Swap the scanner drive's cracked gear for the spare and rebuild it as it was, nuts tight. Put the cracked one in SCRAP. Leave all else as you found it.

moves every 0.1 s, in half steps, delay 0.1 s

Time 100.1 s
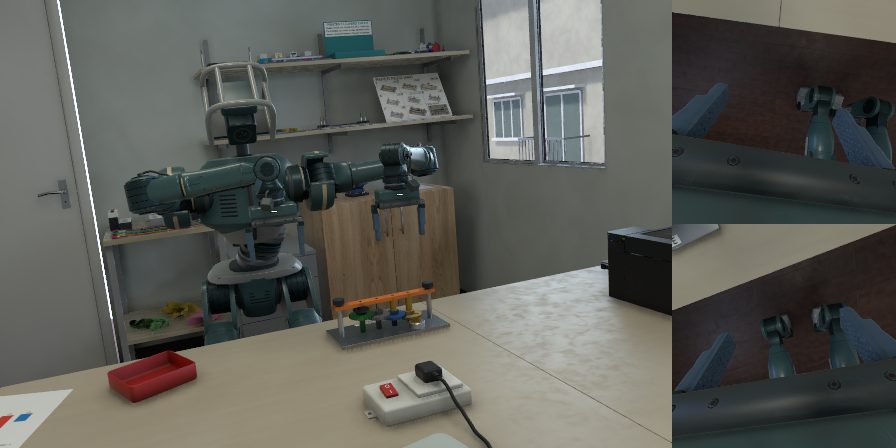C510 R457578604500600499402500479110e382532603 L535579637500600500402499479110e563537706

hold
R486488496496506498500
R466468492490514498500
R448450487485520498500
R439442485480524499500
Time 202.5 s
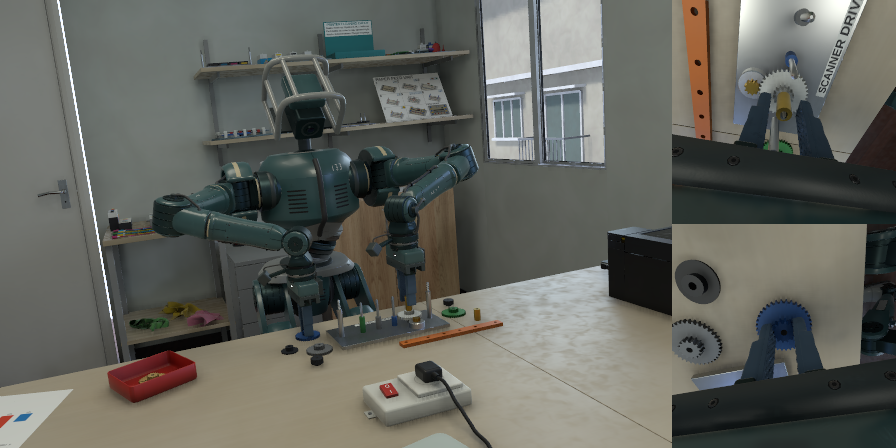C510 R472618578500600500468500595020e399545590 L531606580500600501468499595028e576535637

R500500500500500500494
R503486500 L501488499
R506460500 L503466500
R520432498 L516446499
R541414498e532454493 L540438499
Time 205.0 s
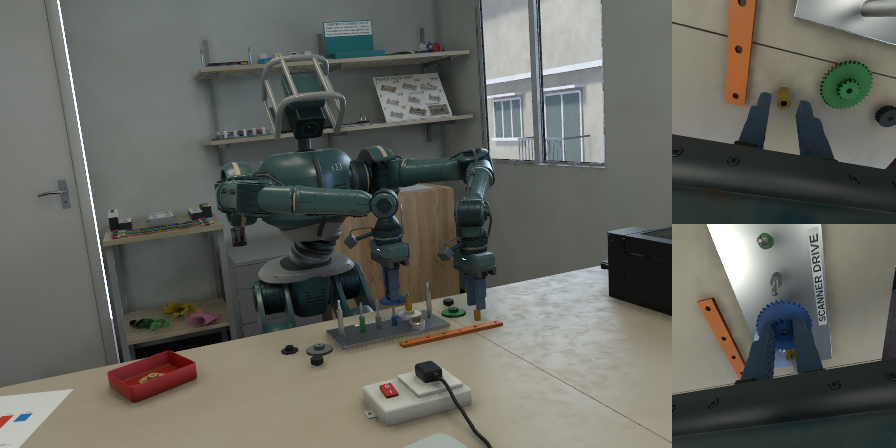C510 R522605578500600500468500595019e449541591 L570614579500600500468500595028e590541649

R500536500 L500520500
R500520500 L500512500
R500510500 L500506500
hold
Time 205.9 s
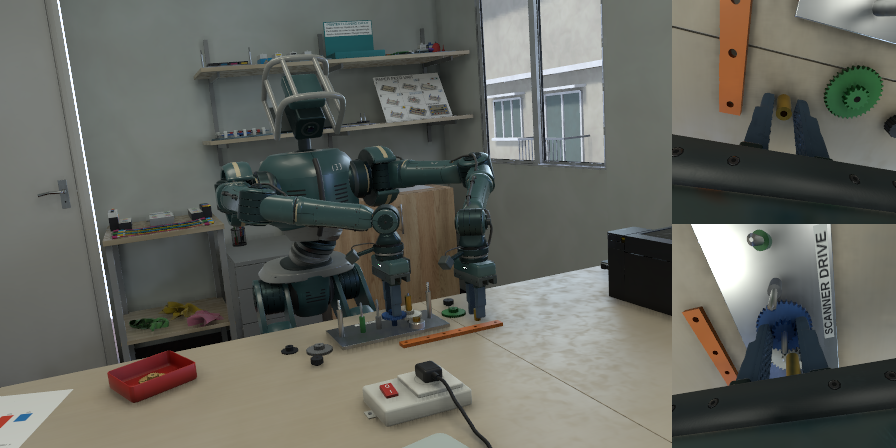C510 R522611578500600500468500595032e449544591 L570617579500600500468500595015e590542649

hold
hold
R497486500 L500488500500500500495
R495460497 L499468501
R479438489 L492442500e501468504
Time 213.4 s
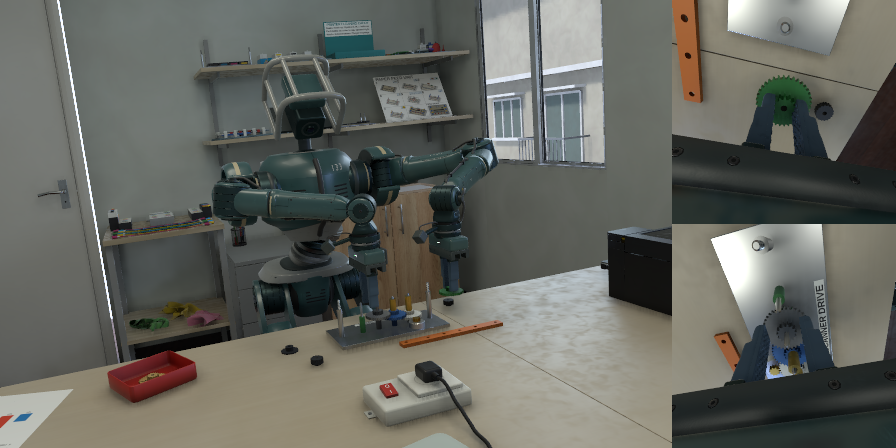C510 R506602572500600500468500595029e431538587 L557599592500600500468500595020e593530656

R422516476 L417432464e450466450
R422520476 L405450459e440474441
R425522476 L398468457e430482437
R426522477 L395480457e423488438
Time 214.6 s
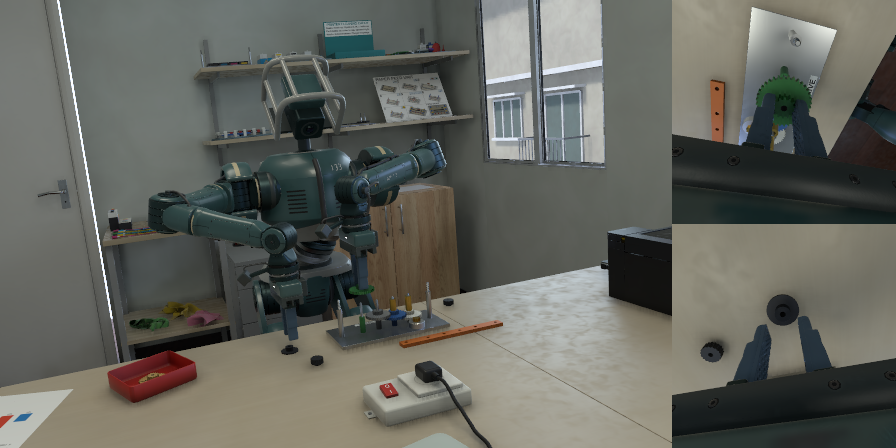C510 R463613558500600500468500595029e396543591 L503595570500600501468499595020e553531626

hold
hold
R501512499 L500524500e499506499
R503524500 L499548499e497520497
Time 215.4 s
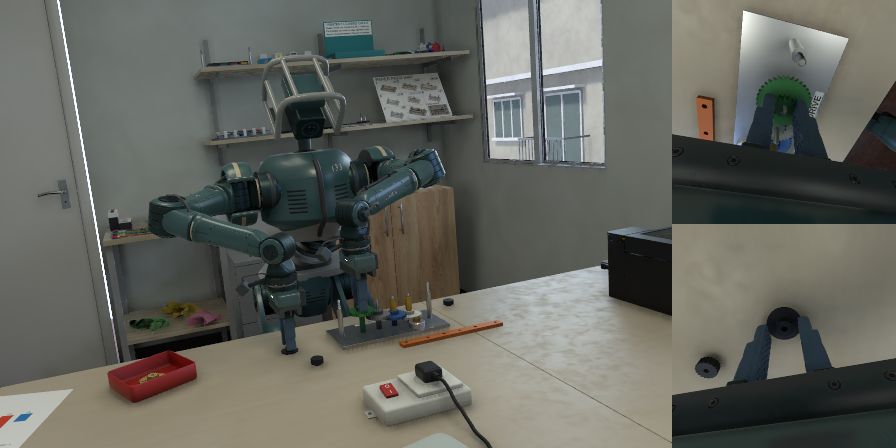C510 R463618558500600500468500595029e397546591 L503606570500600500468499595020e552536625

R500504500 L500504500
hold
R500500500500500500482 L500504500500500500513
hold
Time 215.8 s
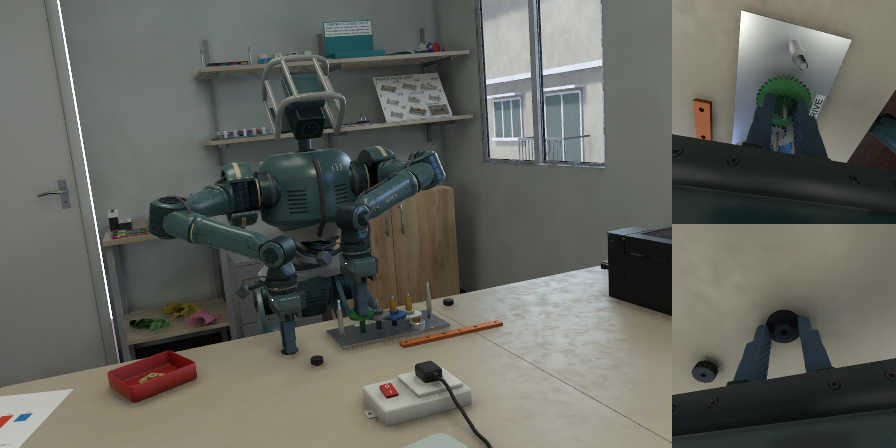C510 R463619558500600500468500595029e397546591 L503606570500600500468500595021e552536625

hold
L500498500
hold
R500500500500500500494
R500486500 L501486499
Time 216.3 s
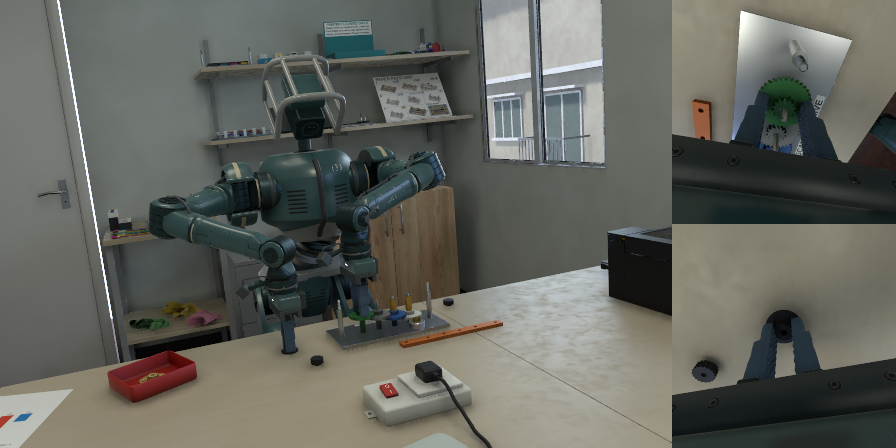C510 R463619558500600500468500595017e397546591 L503607570500600500468500595033e552537625

R504460502 L504462499
R518432505e509464498 L526446493499500499503
R540416512e526454493 L560452486
R561414518 L589476480
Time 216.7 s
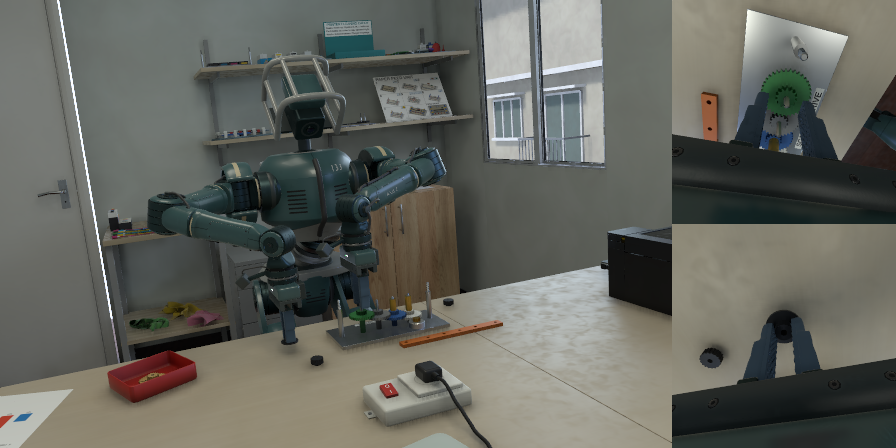C510 R467607560500600500468500595017e399540590 L509598569500600500468500595036e556532627

R579422523 L602506476
R591436526 L602530476e539516514
R596448530 L600544477
R600462531 L599548476
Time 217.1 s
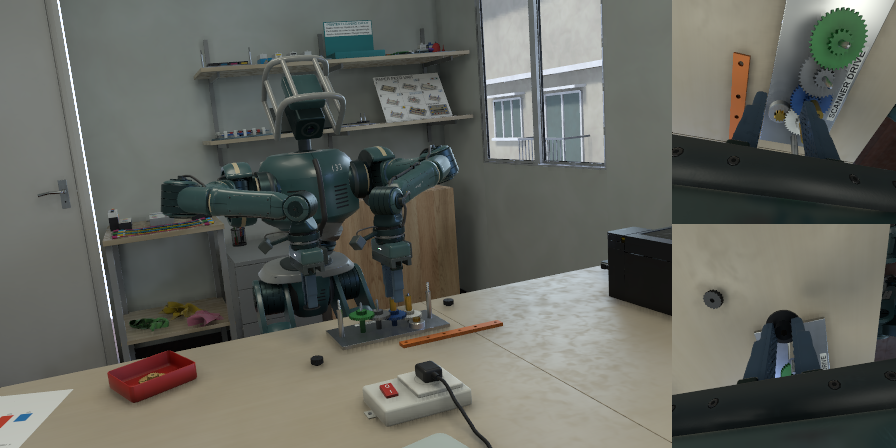C510 R485593565500600500468500595017e413533588 L530602564500600500468500595036e564535630

R606476532 L598552477
R591504526 L590550478
R561536520 L578544482
R531544510 L552530489
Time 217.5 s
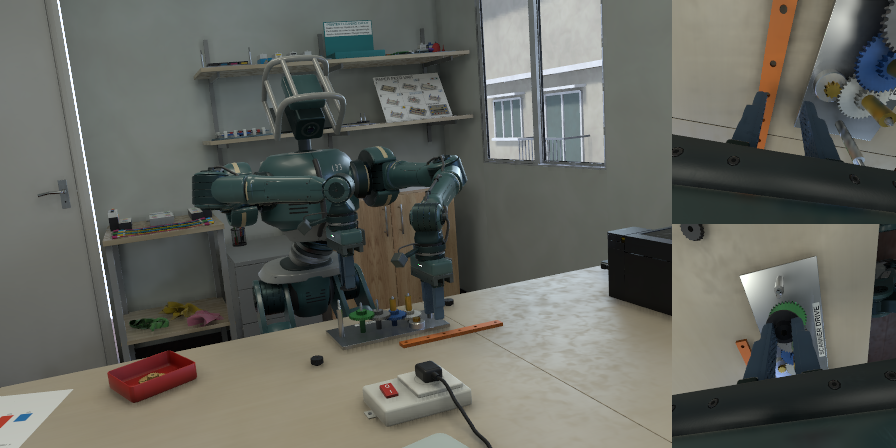C510 R503593571500600500468500595017e429534587 L549612560500600500468500595036e568543631

R511526503 L523514496
hold
hold
hold
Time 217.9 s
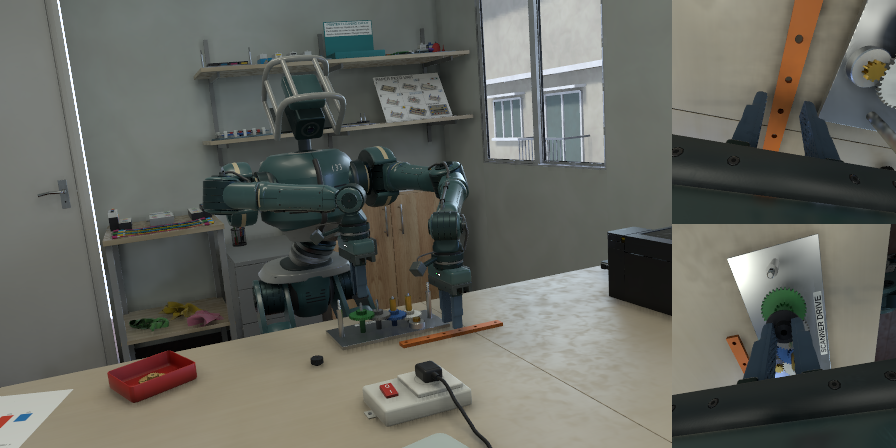C510 R504596572500600500468500595017e430535587 L552614559500600500468500595036e568545631

R499516499 L499510499
R499532499 L496522498
R499536499 L496526498
R500528500 L497520500
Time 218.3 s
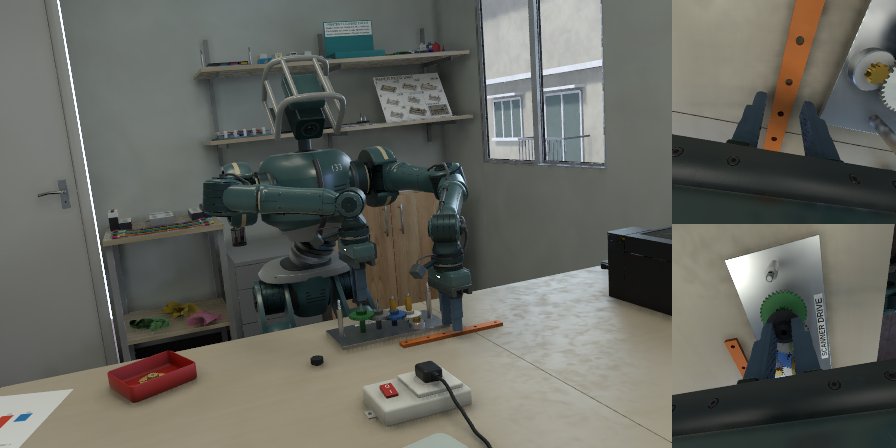C510 R504601571500600500468500595017e430538587 L551617559500600500468500595036e567547631

R500520500 L497514500
R500512500500500500514 L497510500500500500474
L500504500e496498496
Le497492497
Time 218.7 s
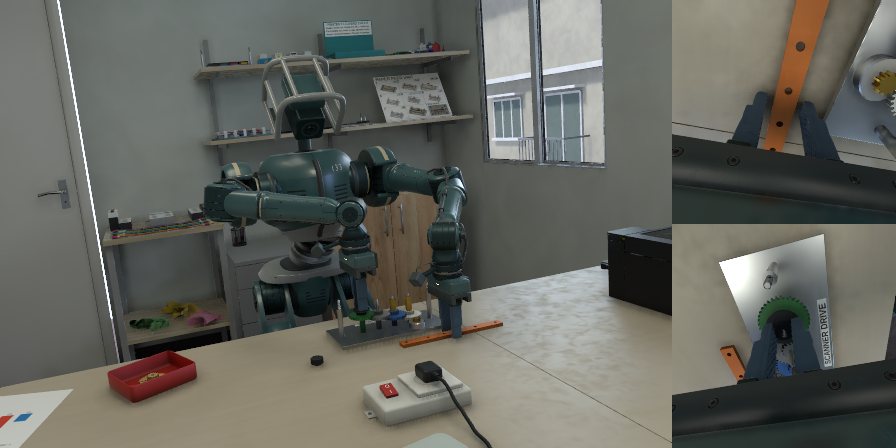C510 R504604571500600500468500595024e431539587 L551619559500600500468500595027e566548631

hold
R500496500500498500500 L500496500
R500474500500484500500 L499478501
R496452496500468500507 L494456503
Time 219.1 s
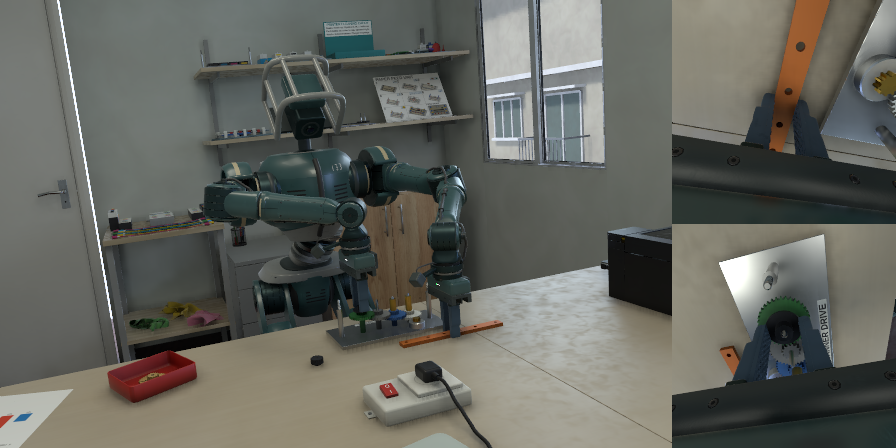C510 R504602571500600500464500593031e430538587 L551618559500600500468500595021e567546631

R480442472500446500500 L480436510
R462450448500430500500 L462428518
R449480431500424500500 L445432525
R442512423500420500500 L432440532e501454504
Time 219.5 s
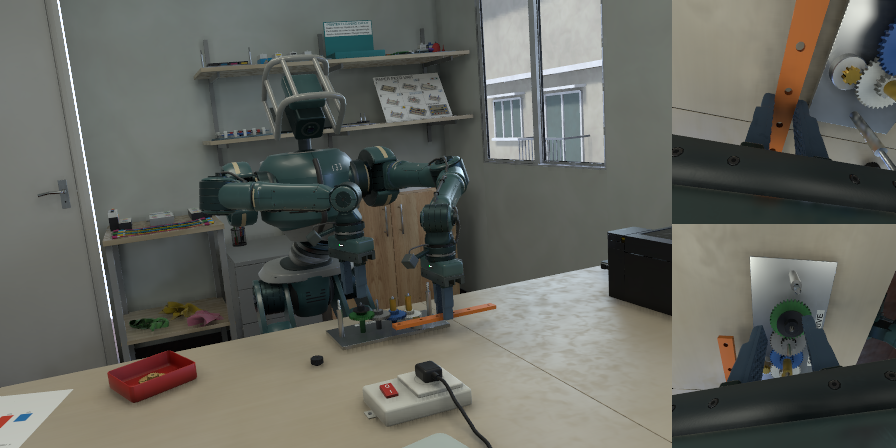C510 R498593562500600500427500568038e426535587 L544604562500600499468501595021e569538632

R439540420500420500500 L424448535
R442548420500420500500 L423454537
R442554423500420500500 L420460539
R447554429500420500500 L423468537
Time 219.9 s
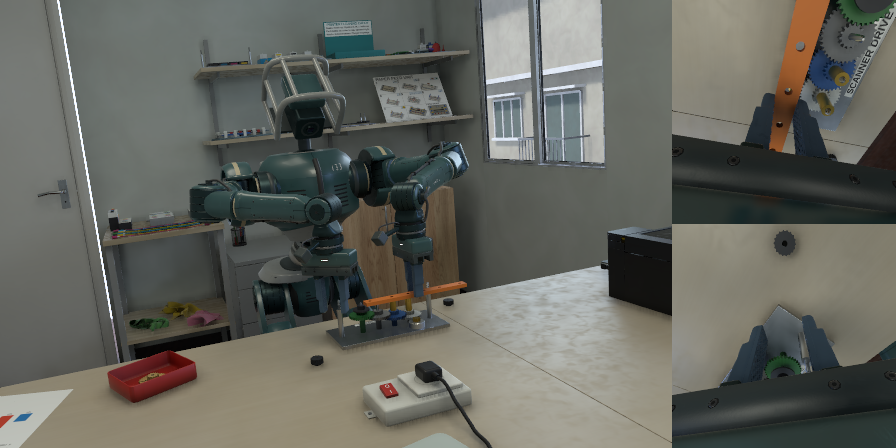C510 R487601548500600500403500525038e422542586 L530595569500600499468501595021e568530633

R458556444499420499500 L434486532
R472552463499424499500 L451502523501500501500e485490495
R487534482499450501500 L474508513
R497512494499480501500 L490504504
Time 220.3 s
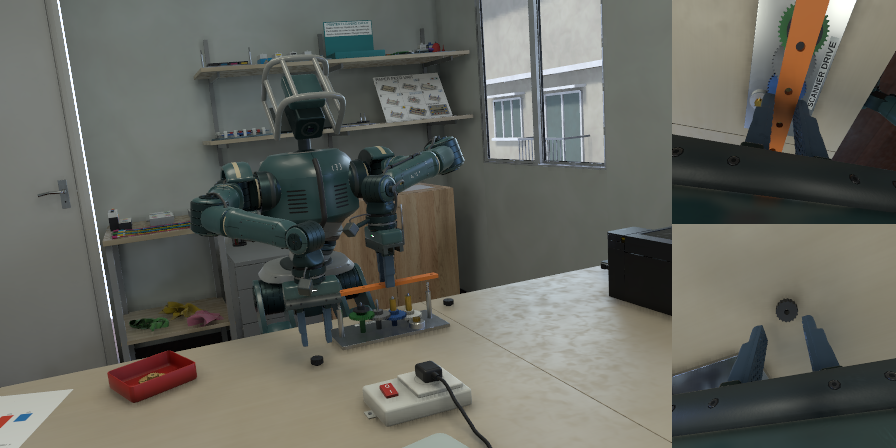C510 R479612537500600501404501471038e423548586 L517593575500600500468500595021e565528632

R501500499
hold
hold
L501504501
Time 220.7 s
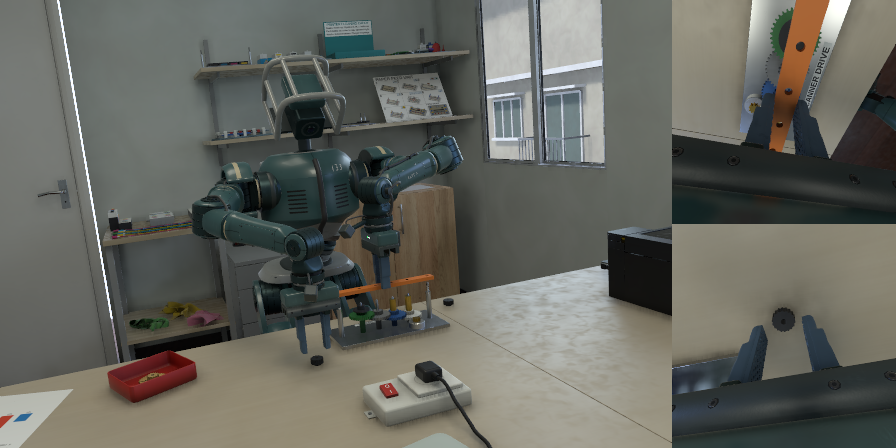C510 R479612537500600500405500468038e423548586 L517594575500600500468500595021e565528632

L501508501
L500510500
L500510500
L500510500
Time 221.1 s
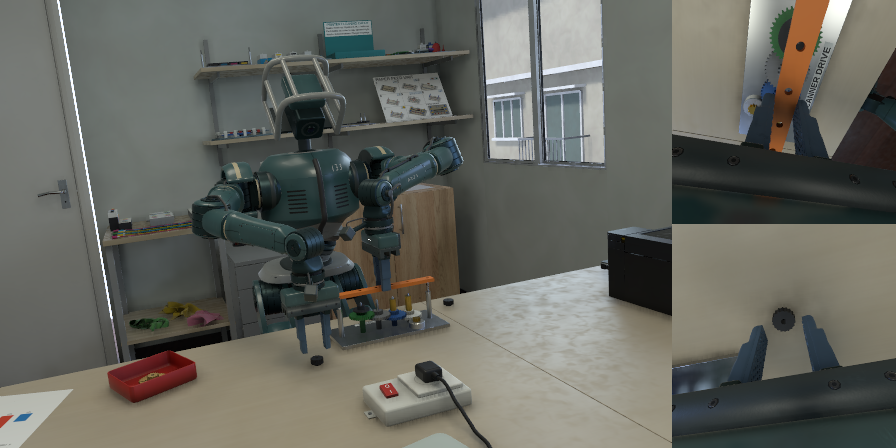C510 R479612537500600500405500468038e423548586 L517595575500600500468500595021e565529632

L500510500
L500510500
L500510500
L499510501
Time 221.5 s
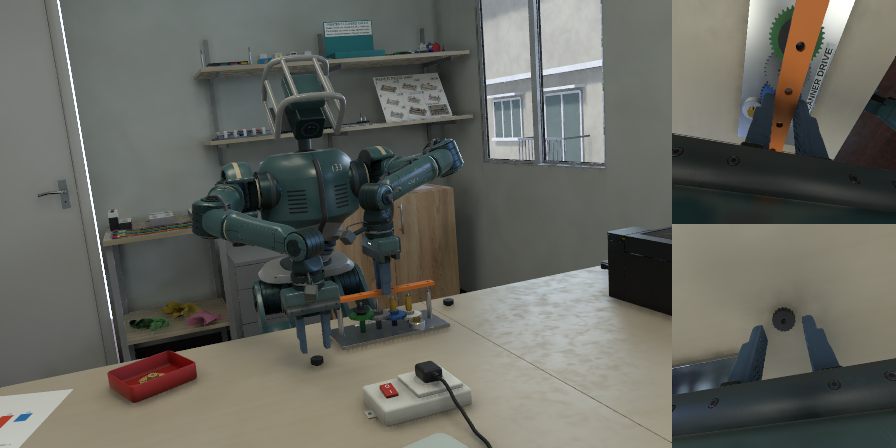C510 R479612537500600500405500468038e423548586 L517598575500600500468500595021e565530631

L499510501
L500510500
L500510500
L500510500
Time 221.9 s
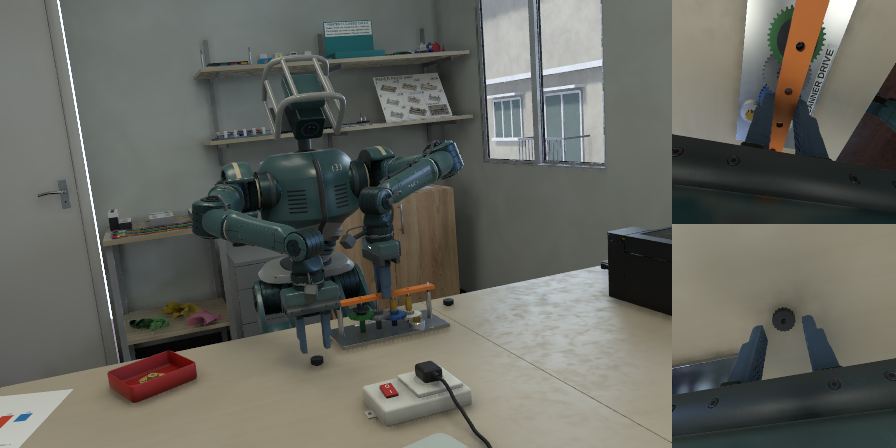C510 R479612537500600500405500468038e423548586 L517600575500600500468500595021e565532631

L500510500
hold
hold
L500500500
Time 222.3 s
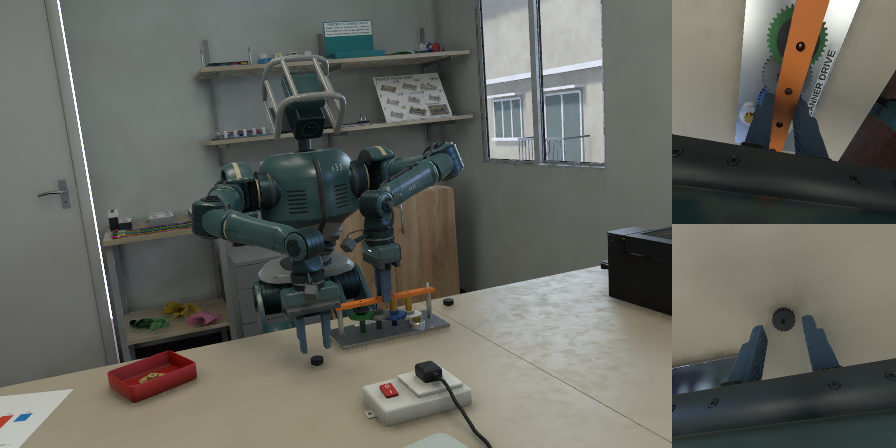C510 R479612537500600500405500468038e423548586 L517601575500600500468500595021e565532631

hold
L500500500500500500515
hold
hold
hold
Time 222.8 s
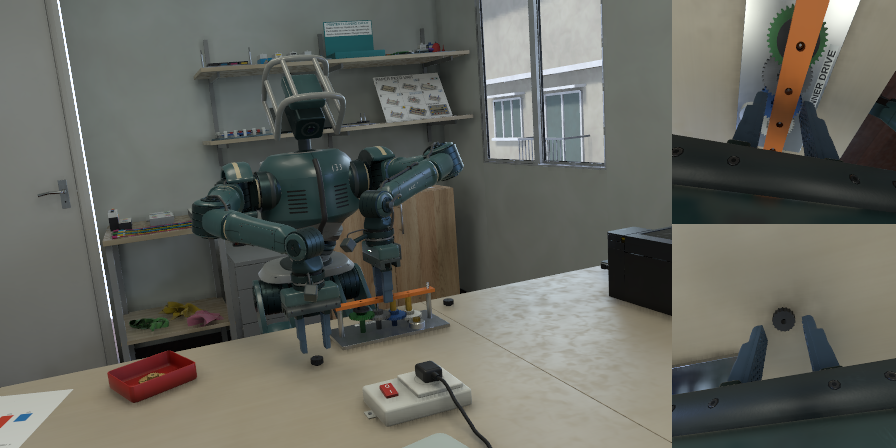C510 R479612537500600500405500468038e423548586 L517601575500600500468500595036e565532631

L500496500500498500500
L503478503500486500500
L512460511500472500500
L537462529500454500503e539466529
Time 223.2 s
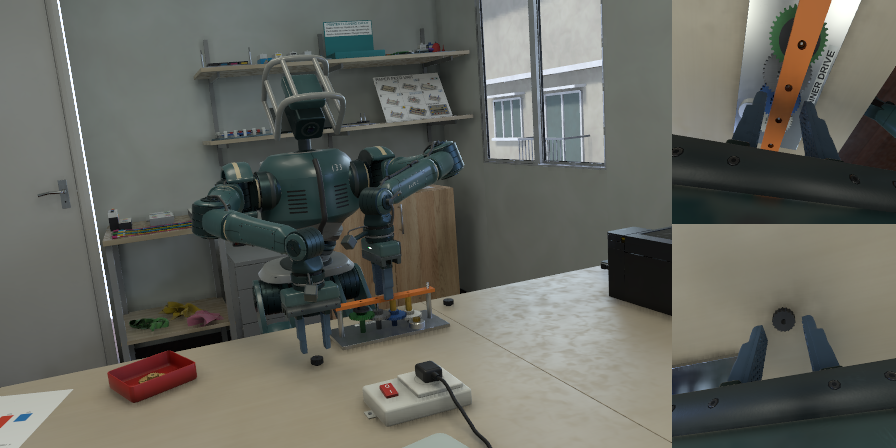C510 R479612537500600500405500468038e423548586 L518597576500600500459500591036e567530632

L561478550500440500500e563468546
L574498562500434500500e575480557
L576514564500434500500e572490559
L576522564501434501500e567492563
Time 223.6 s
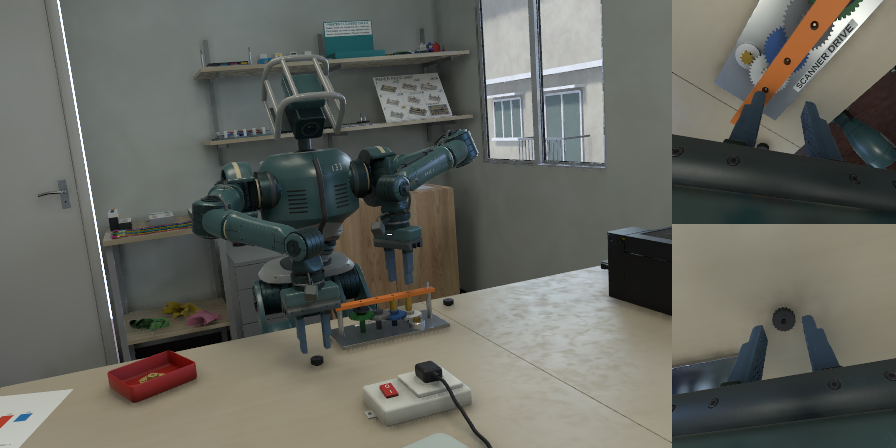C510 R479612537500600500405500468038e423548586 L532596588500600499423501564039e581525643

L576524564501434501500
L577524565501434499500
L576526564501434499500
L574532562501434499500
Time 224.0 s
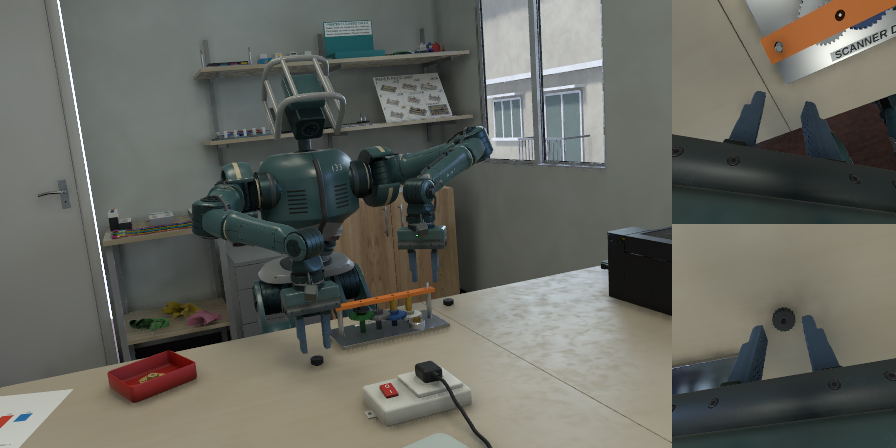C510 R479612537500600500405500468038e423548586 L550602602500600500401500515039e594526657

L569540556500434500500e543514566
L550548541501434501500e527518543
L530548527501438501500e514516522
L513532512501460499500
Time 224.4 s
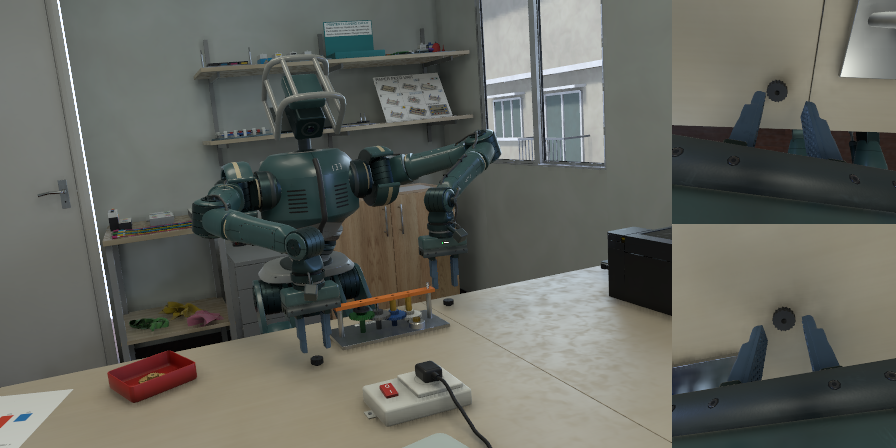C510 R479612537500600500405500468038e423548586 L559610610499600500403499474039e600529667

hold
L500500500
hold
R500502500 L500502500
R500516500 L500516500
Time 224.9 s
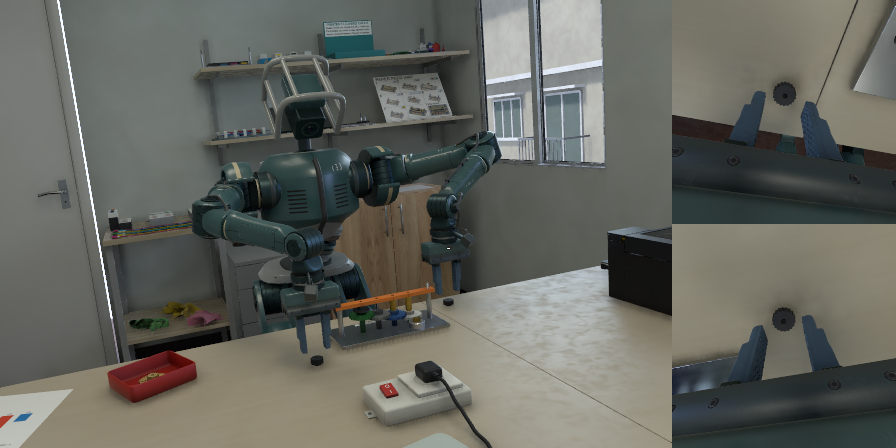C510 R479612537500600500405500468038e423548586 L560612610500600500405500468039e600529667

R500530500 L499532499
R500534500 L499536499
R499528501 L500528500
R500518500 L501518501
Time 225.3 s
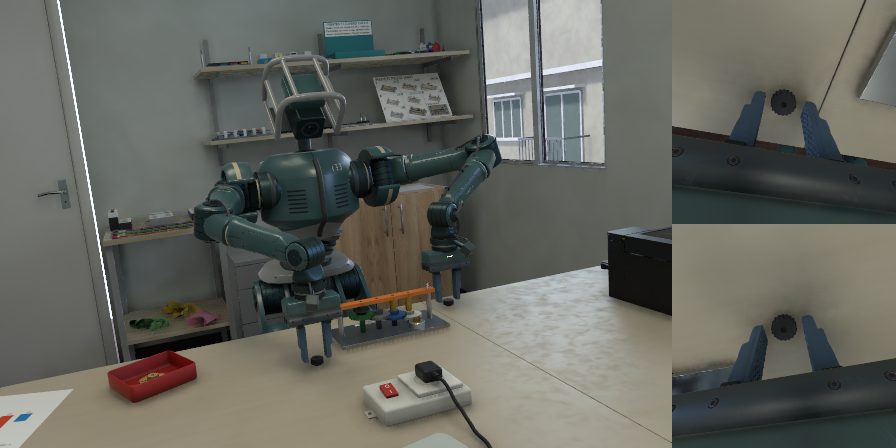C510 R479618537500600500405500468038e424551587 L560618610500600500405500468039e600532666

R500510500500500500481 L500510500499500501481
hold
hold
R499500499
